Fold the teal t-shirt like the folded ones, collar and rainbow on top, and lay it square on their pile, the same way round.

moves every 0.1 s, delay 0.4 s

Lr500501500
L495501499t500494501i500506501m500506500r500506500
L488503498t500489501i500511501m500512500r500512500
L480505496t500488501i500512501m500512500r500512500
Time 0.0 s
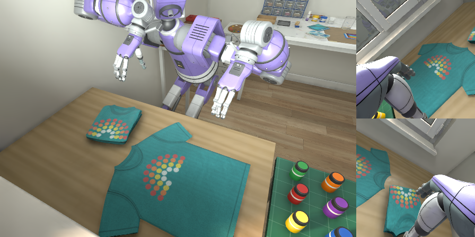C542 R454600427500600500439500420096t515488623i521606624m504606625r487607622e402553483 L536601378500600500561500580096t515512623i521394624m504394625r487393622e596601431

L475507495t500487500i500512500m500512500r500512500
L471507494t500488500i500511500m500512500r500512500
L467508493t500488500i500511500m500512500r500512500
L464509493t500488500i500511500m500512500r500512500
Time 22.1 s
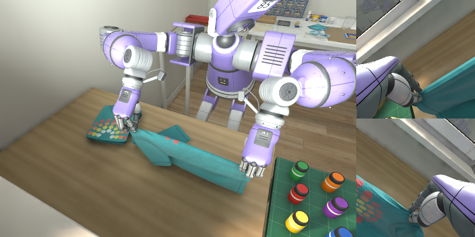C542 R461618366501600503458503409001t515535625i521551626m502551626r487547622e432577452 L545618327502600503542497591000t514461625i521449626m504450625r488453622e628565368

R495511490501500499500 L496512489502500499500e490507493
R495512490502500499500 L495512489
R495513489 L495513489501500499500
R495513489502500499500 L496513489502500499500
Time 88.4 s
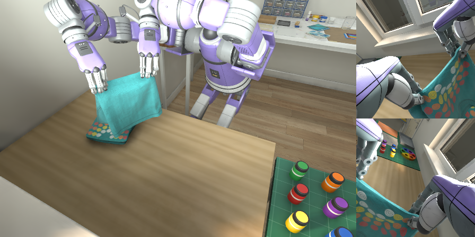C542 R442585376503600497560496420003t514527624i521544623m504546625r487547622e439570458 L471584398485599493479503598002t517466625i521449626m506448625r487452622e540544393

hold
hold
hold
hold
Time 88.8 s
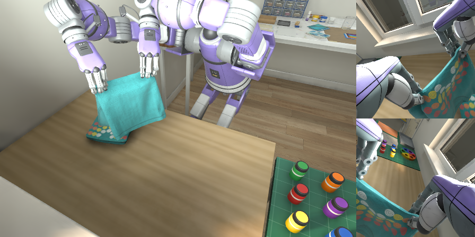C542 R442585376503600497560496420003t514527624i521544623m504546625r487547622e439570458 L471584397485599493479503598002t517466625i521449626m506448625r487452622e540544393

hold
hold
hold
hold
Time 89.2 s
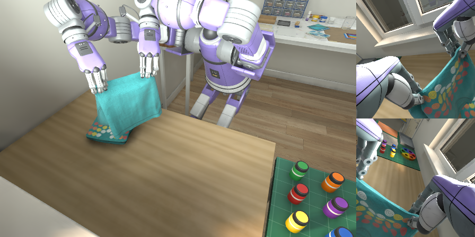C542 R442585376503600497560496420003t514527624i521544623m504546625r487547622e439570458 L471584397485599493479503598002t517466625i521449626m506448625r487452622e540544393

hold
hold
hold
hold
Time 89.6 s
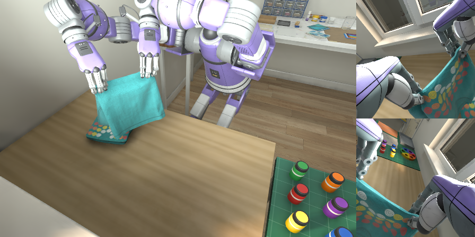C542 R442585376503600497560496420003t514527624i521544623m504546625r487547622e439570458 L471584398485599493479503598002t517466625i521449626m506448625r487452622e540544393

hold
hold
hold
hold
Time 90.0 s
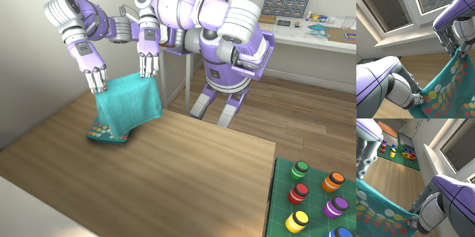C542 R442585376503600497560496420003t514527624i521544623m504546625r487547622e439570458 L471584397485599493479503598002t517466625i521449626m506448625r487452622e540544393

hold
hold
hold
hold
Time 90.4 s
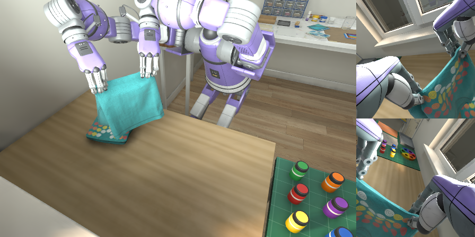C542 R442585376503600497560496420003t514527624i521544623m504546625r487547622e439570458 L471584397485599493479503598002t517466625i521449626m506448625r487452622e540544393

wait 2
R500500502 L500500501
R499500504500501500500 L500500502500501500500
R498500506500502500500 L499500504500502500500
R497499508501503500500 L499499506500502500500
R496499510501503500500 L499499507501503500500
R496499512501504500500 L499499508501503500500
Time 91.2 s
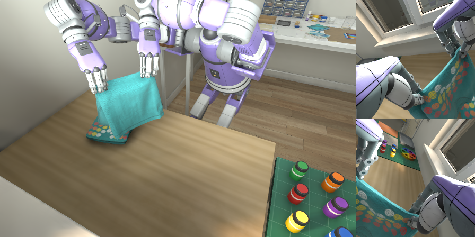C542 R442585377502600497560496420003t514527624i521544623m504546625r487547622e439570459 L471584398485599493479503598002t517466625i521449626m506448625r487452622e540544393

R495500514500505500500 L499500509501504500500
R495500515500505500500 L498500510500504500500
R495500517501505500500 L498500511500504500500
R494499518501505500500 L497500512501505500500
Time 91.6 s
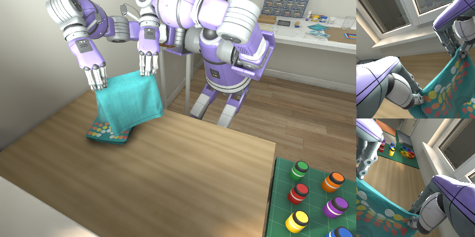C542 R441584381502600498557497418003t514527624i521544623m504546625r487547622e436571462 L470584400485599495482503598002t517466625i521449626m506448625r487452622e539544394

R494499519501506500500 L497500513501505501500
R494499520501506500500 L497500513501505501500
R493499521501506500500 L497499514501505500500
R492499522501507500500t505533487 L496499514501505500500
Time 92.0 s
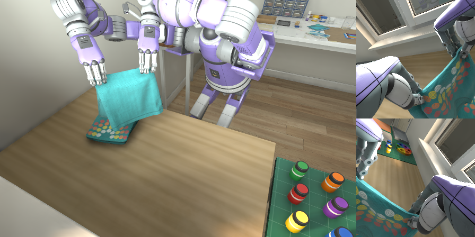C542 R438584389502600499549498413003t514527624i521544623m504546625r487547622e430573472 L469584405485599496490502599002t517466625i521449626m506448625r487452622e538543395

R492500523501507500500e493500525 L495499514500506500500
R492500524501507500500e494499527 L495500515500506500500
R492499524501507500500 L495500515501505500500
R492500524501507500500 L495500515501506501500
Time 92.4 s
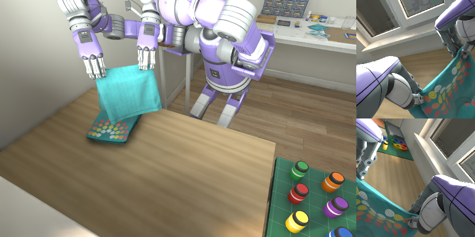C542 R436584396502600499542499409003t514528623i521544623m504546625r487547622e427574479 L468584411484599498496501600002t517466625i521449626m506448625r487452622e537543396

R492499524500507500500 L494499515501506501500
R491500525500508500500 L494500516500506500500
R491500525501508500500 L494501515500505500500
R492500525501507499500 L493501515501505501500e496497508
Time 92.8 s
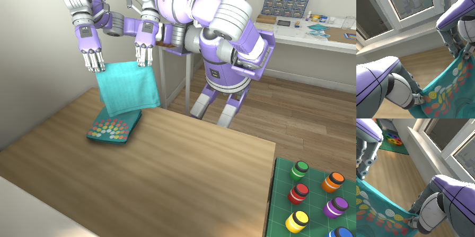C542 R432584407501600500531500405003t514528623i521544623m504546625r487547622e425574490 L465584417483599501504500600002t517466625i521449626m506448625r487453622e535543398

R492500524500507499500 L493501514501505501500e498493510
R492501524500507500500 L493501515500505500500e497494510
R492502523501507500500 L493501514500505500500
R492503523501507499500 L493502513500505500500
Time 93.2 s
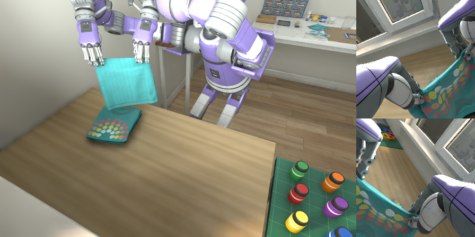C542 R428584418501600500520500402003t513528623i521544623m504546625r487547622e423576501 L463584424483598502513500599002t517466625i521449626m506448625r487453622e533543400

R493503521500506499500 L493503513500505501500
R493503521500506500500 L493503513500504501500
R493503520501506500500 L493503512500504500500
R493503519501506500500 L493503511501504500500e491506504
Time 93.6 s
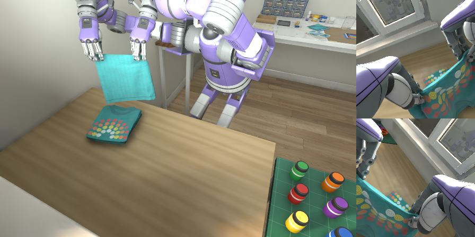C542 R424585429502600500508500400003t513528623i521544623m504546625r487547622e424578513 L459585431483598504521500598002t517466625i521449626m506448625r487453622e530541405

R494503517500505499500 L494503510501503501500e492507503
R495502516500504499500 L495503509500503501500
R495502514500504500500 L495502509
R495502512500504500500 L495502508500502500500
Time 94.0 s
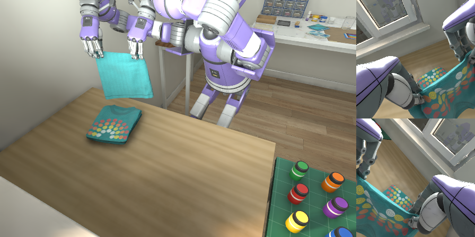C542 R421586438503600500499500400003t513528623i521544623m504546625r487547622e425580522 L456586436483598506527499596002t517466625i521449626m506449625r487453622e527543407

R496502511500503500500 L496502506500502500500
R497502509500503500500 L497502504500502500500
R498501506 L497501504
R498501504 L498501503500501500500
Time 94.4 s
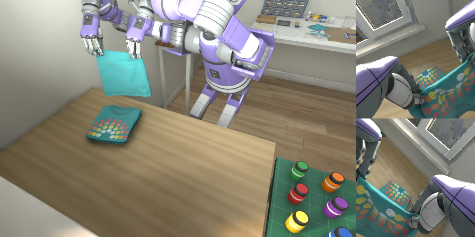C542 R419587444503600500493500400002t513528623i521544623m504547625r487547622e426582528 L454587440482598506530500595002t518466625i521449626m506449625r487453622e524544409

R499501502500501500500
R500500501 L500500500
hold
hold
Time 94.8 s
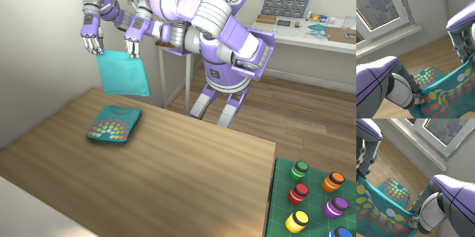C542 R418588447503600500490500400002t513528623i521544623m504547625r487547622e427582531 L452588442482598506532500595002t518466625i521449626m506449625r487453622e523545410

hold
hold
hold
hold
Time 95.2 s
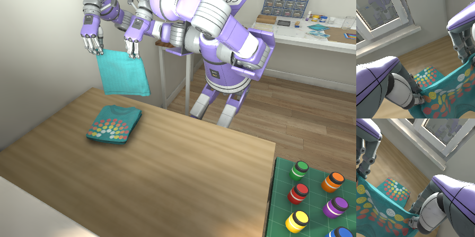C542 R418588447503600499489500401002t513528623i521544623m504547625r487547622e427583531 L452588442482598506532500595002t518466625i521449626m506449625r487453622e523545410

hold
hold
hold
hold
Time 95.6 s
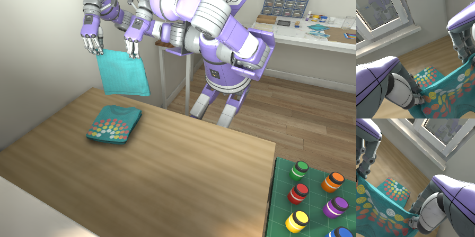C542 R418588447503600499489500401002t513528623i521544623m504547625r487547622e427583531 L452588442482598506532500595002t518466625i521449626m506449625r487453622e523545410

hold
R500504499 L500503499
R500507498 L500507499
R500509498 L501509498
R501509497 L501510497
R501510496 L501510496
R500510496 L500510495
R500509495 L500509495
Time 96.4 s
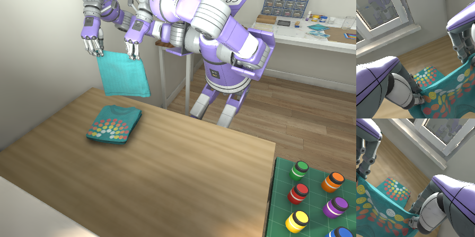C542 R418590447503600499490500401002t513528623i521544623m504547625r487547622e428583531 L452590442482598506532500595002t518466625i521449626m506449625r487453622e523545410

R500509495 L500509495
R500508494e500499498 L500507494
R500506493e499498497 L500506492
R500504491e498498494 L499505491
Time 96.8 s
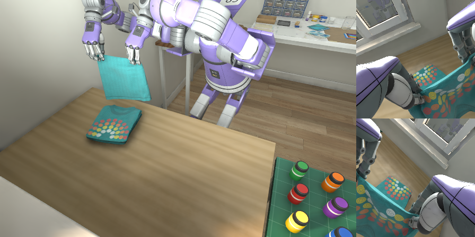C542 R418594445503600499489500401002t513528623i521544623m504547625r487547622e428584532 L453594440482598506532500595002t518466625i521449626m506449625r487453622e523547408

R499505489e497498491 L499505489
R498504488 L498504487
R497503486 L498503486
R497503485 L498503485
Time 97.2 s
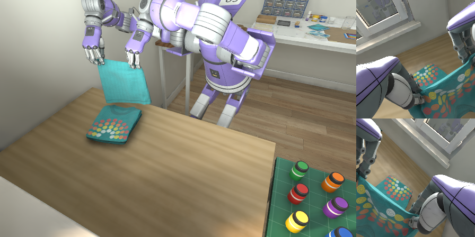C542 R418597442503600500490500401002t513528623i521544623m504547625r487547622e427584530 L452598436482598506532500595002t518466625i521449626m506449625r487453622e523549405

R497503484 L497503484
R497503484 L497503484
R497504485 L497504485e505500494
R498505486500500500500 L497504486e505501494
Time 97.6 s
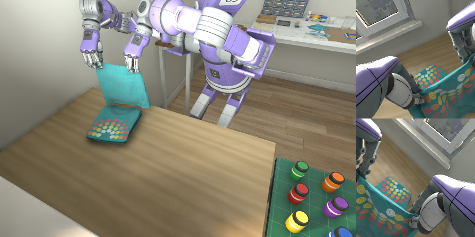C542 R417599437503600500490500401002t513528623i521544623m504547625r487547622e426584527 L452599431482598507532500595002t518466625i521449626m506449625r487453622e524550402

R498506486 L498505486
R498507487 L498507487
R498508488501500500500 L498508487
R498508488 L498508488
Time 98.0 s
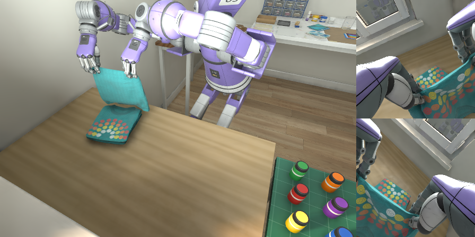C542 R416601429503600500490500401002t513528623i521544623m504547625r487547622e424584520 L450601424482598507532500595002t518466625i521449626m506449625r487453622e527552398

R498509488 L498509489501500501500
R498510489501500500500 L498510489
R498511489 L499511488501500500500
R498511488501500500500 L498511488
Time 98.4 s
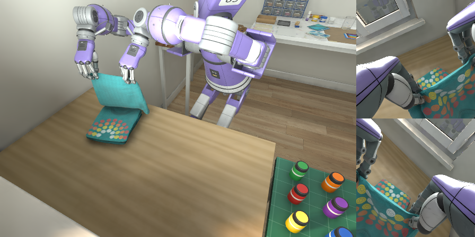C542 R415604423504600501490501401002t513528623i521544623m504547625r487547622e423584515 L449604418482598507532500595002t518466625i521449626m506449625r487453622e528554395

R498511489501500500500 L498512489501500499500
R498512489501500500500e499499490 L498512489502500499500
R499512489502500500500 L498512489502500500500
R498511489 L498511489
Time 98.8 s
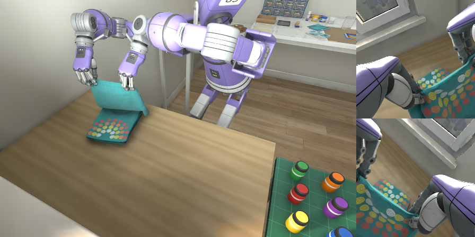C542 R414609418504600502490503401002t513528623i521544623m504547625r487547622e422585511 L449609413482598508532498595002t518466625i521449626m506449625r487453622e529558392

R498512489501500499500 L499511489501500500500
R498511490501500499500 L499511489502500500500
R499510490502500500500 L498511489e504504495
R498510490 L498511490501500500500
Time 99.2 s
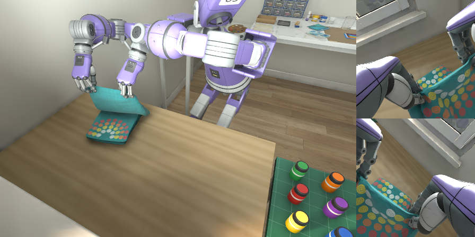C542 R414613414504600504490505401002t513528623i521544623m504547625r487547622e422585507 L448613409482598510532496595002t518466625i521449626m506449625r487453622e530561389

R498510489501500500500 L498509490501500500500
R498510490501500500500 L499509490502500499500
R499509490502500500500 L499509490
R499509490 L499509490501500500500
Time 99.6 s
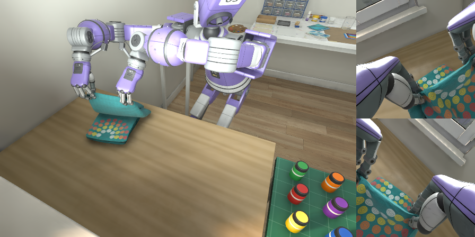C542 R413619409505600507490507401002t513528623i521544623m504546625r487547622e422587501 L447619404482598512532494594002t518466625i521449626m506449625r487453622e531564387

R499509491501500500500 L498509490501500500500
R498509491501501500500 L498509491502500500500
R498509491502501500500 L498509491
R499508492502500500500 L499508491501501500500
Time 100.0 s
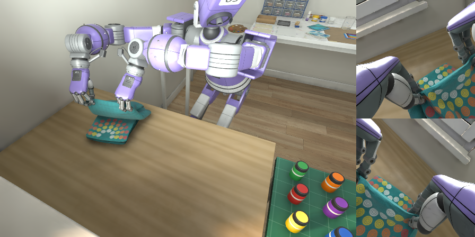C542 R412623405505599509490509401002t513528623i520544623m504546625r487547622e422588496 L447623399483597515532491594002t518466625i521449626m506449625r487453622e532567385

R499507492 L499507492501500500500
R499507492501500500500 L499507492502500500500
R498507492 L499508492
R499507492501500500500 L499507493501500500500
